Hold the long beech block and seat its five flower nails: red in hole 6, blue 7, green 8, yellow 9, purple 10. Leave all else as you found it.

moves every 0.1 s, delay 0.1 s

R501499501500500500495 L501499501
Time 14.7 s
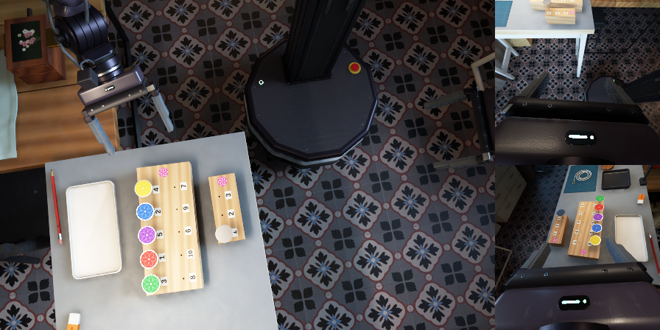C578 R450687302534561428407509464110e466639414 L589689306426567494494502600110e689610359

R501500496500501500500 L495501502500500501500
R500502487500502501482 L487502502500500502500
R500506474500503502500 L474505502500500503500
R500508460499505502481 L460508502500501505500
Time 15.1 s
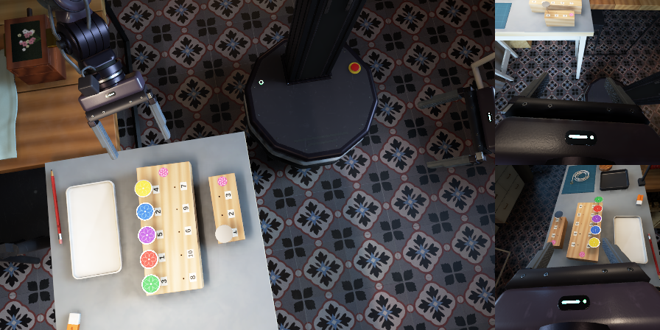C578 R450688297532561428407509466092e466640412 L585689306425566494494502600110e688611358

R500510451499507502500 L451510503500501506500
R499510448499507503487e494516465 L449510504500501507500
R500510449499507503500e495515462 L449509505500501507500
R501510450499507503487e495512461 L449510505499500507500
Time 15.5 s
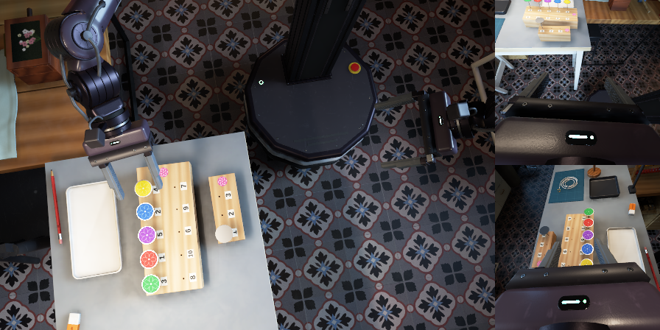C578 R450693275523561425403505474065e462646399 L563694307419559496496501600110e680620348

R501512451499506503500e497511459 L450510505499500507500
R501516451500506503496e501511458 L450510505500501506500
R501519457500506503500 L449509505500501506500
R502521467499504502500 L449510505500501507500
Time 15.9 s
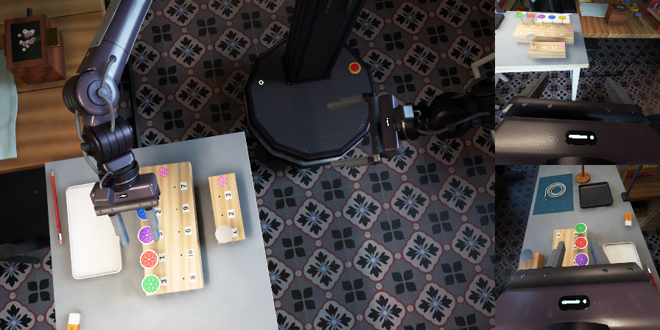C578 R450700252514562423401501483049e461651381 L540699309414550497497500600110e665631340

R503517480 L450510505500500507500
R502509491 L450509505500500507500
R501503498 L450509505499501507500
L449510505499501507500
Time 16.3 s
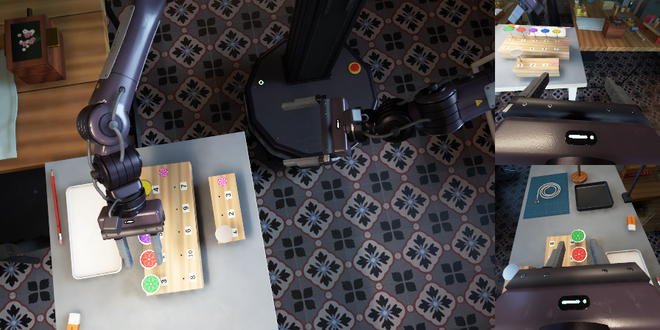C578 R450706244511561422401500486049e463653371 L517703310409541499499500600110e647642337

L450510504500500506500
L452509503500500506500
L461507503500501505500
L474505503500500504500
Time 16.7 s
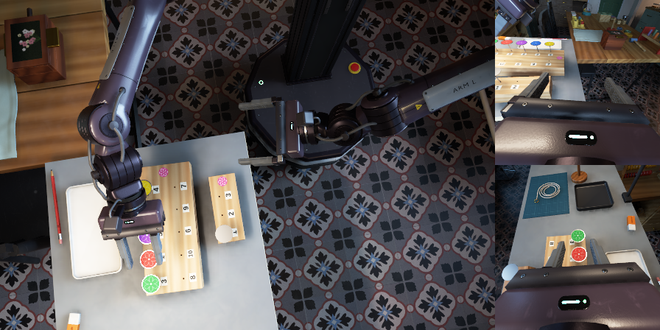C578 R450706244511561422401500486049e463653371 L494708312405532500500500600110e626649338

L487503502
L497501502
hold
hold
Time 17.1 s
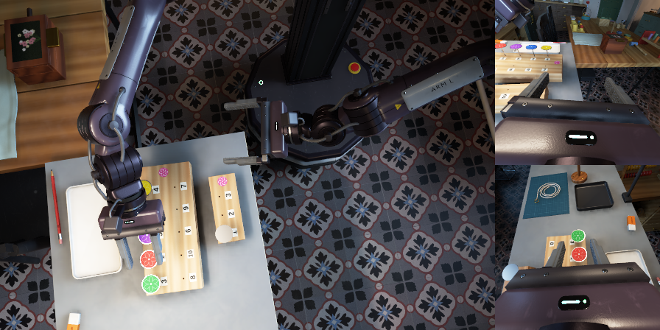C578 R450706244511561422401500486049e463653371 L489709312404529500500500600110e617651340

hold
hold
hold
R501497503 L501498502
hold
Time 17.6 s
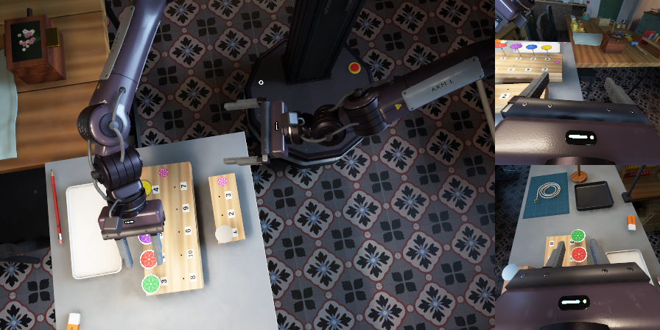C578 R450706244511561422401500486049e463653371 L489709312404529500500500600110e617651340

hold
hold
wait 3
R501498501e500504498 Le499502498
Re500507498
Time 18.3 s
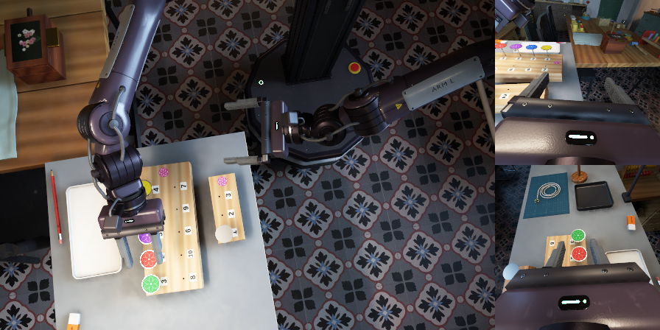C578 R450706244511561422401500486049e463653371 L489709312404529500500500600110e617651340

Re499507498 Le502505497
Re498506499 L501498501e502505497
Re497507499 Le502506497
Re497508499 Le502507497
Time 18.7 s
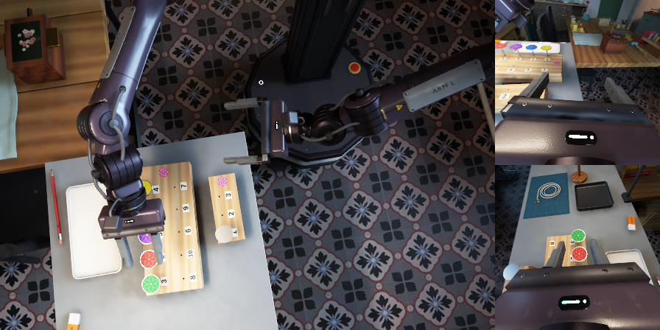C578 R450706244511561422401500486049e462656372 L489709312404529500500500600110e619653338

Re497509498 Le503508496
R501498501e497511498 Le503509496
Re497512498 Le504510496
R501498501e496512498 L501498501e504511495
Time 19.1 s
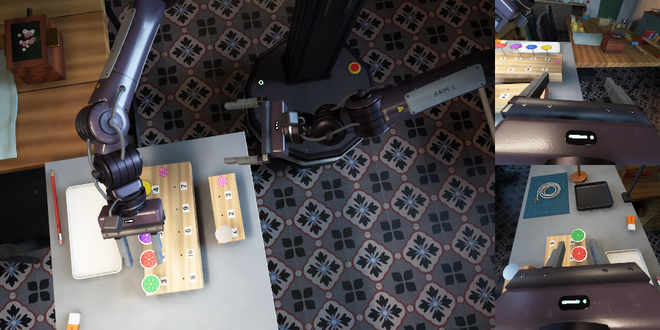C578 R450706244511561422401500486049e461660372 L489709312404529500500500600110e621657337

Re496513498 Le504512495
Re496514498 Le503512495
Re496514497 Le503513495
Re495515497 Le503513495
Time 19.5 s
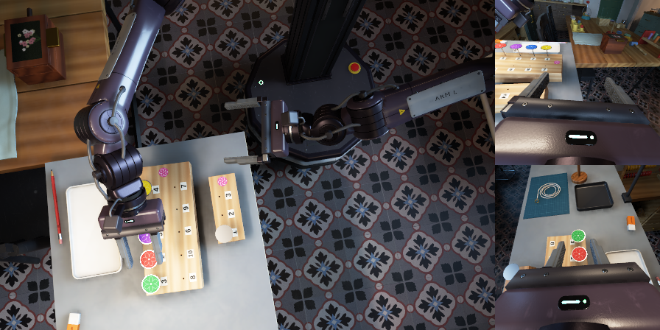C578 R450706244511561422401500486049e460666372 L489709313404529500500500600110e624662335

Re495515496 Le503514495
R501498501e495515496 Le503513495
Re495514496 Le502513494
Re495514495 Le502513495
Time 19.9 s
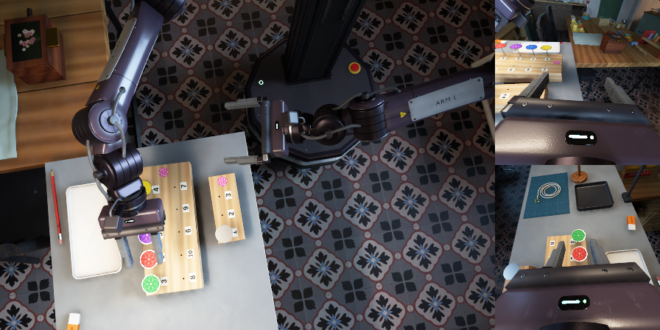C578 R450706244511561422401500486049e458673372 L489709313404529500500500600110e626668333

Re495514495 Le502513495
Re495514494 Le501513495
Re495514494 Le501513495
Re495514494 Le501513495
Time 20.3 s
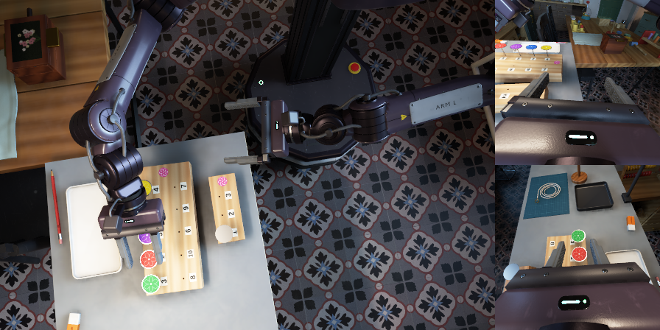C578 R450706244511561422401500486049e456680371 L489709312404529500499500600110e628674331

Re494513494 Le500513495
Re494513493 Le500513495
Re495513493 Le500513495
Re495512493 Le500512495
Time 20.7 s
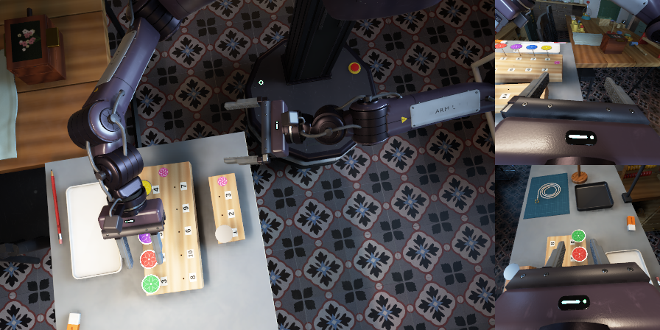C578 R450706244511561422401500486049e454686369 L489709312404529500500500600110e629680329

Re495512493 Le499512495
Re494512492 Le499512495
Re494511492 Le499513495
Re494511492 Le499512495
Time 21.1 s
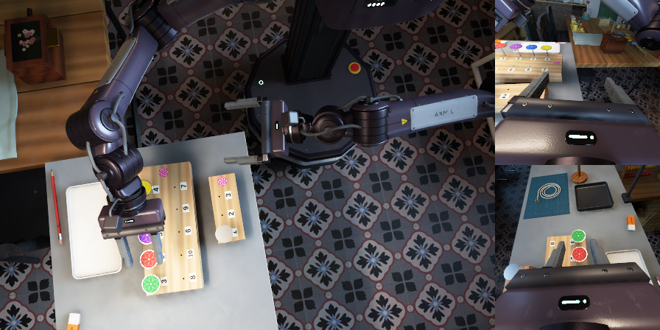C578 R450706244511561422401500486049e451692367 L489709313404529500499500600110e630686327

Re494510492 Le498512495
Re494510492 Le498512496
R501499501e494509492 Le498512496
Re494509492 Le498512495
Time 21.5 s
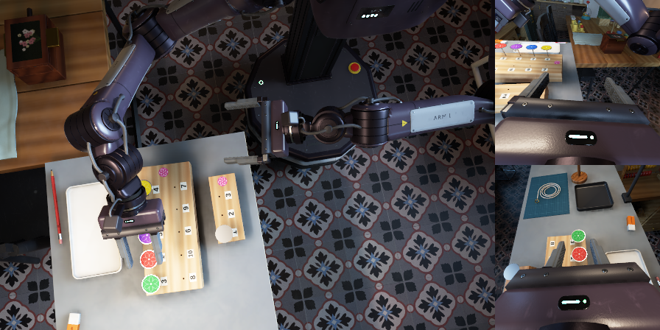C578 R450706244511561422401500486049e449697364 L489709312404529500499500600110e630691325

Re494509492 Le497512495
Re494508493 Le497511496
Re495506494 Le497509496
Re496505495 Le497508497
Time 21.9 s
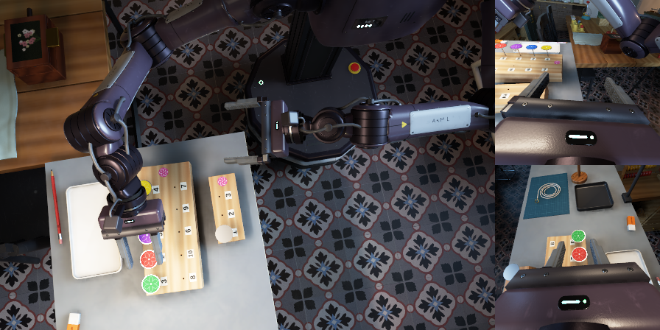C578 R450706244511561422401500486049e447701361 L489709312404529500499500600110e630697323

Re497504495 Le497507497
Re497503496 Le498506498
R501500501e497503497 L501500501e498505498
Re497502497 Le498505498
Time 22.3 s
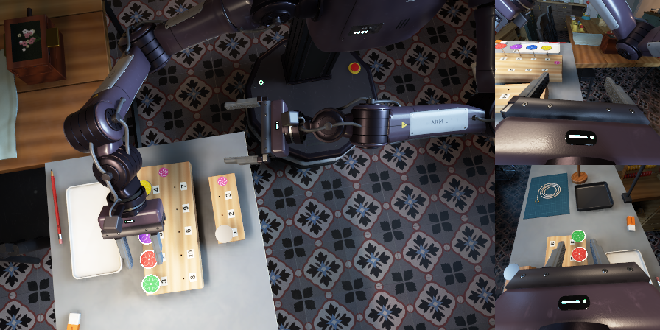C578 R450706244511561422401500486049e445704359 L489709312404529500499500600110e630700322

hold
Re499502498 Le498503499
hold
Re499501498 Le498503499
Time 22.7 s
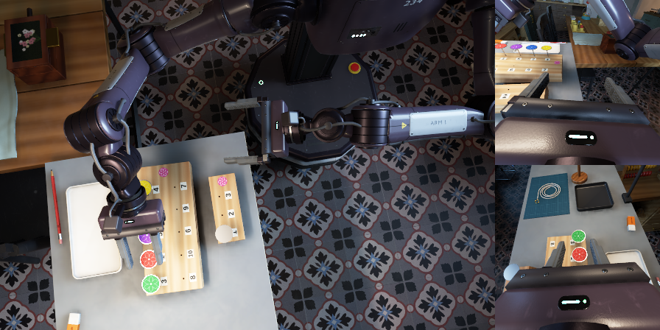C578 R450706244511561422401500486049e444705359 L489709312404529500500500600110e629702321

L500500501
hold
hold
hold
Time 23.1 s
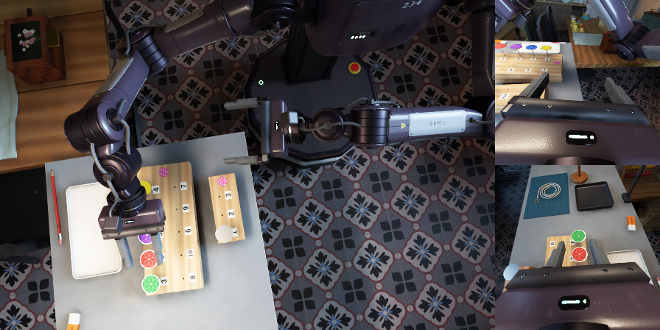C578 R450706244511561422401500486049e444705358 L489709312404529500500500600110e629702321

R500503502 L496502501
R500507502e498499505 L490505501
R500511501500501500500e497498508 L483509501499501501500
R500515501e500502507 L478511501
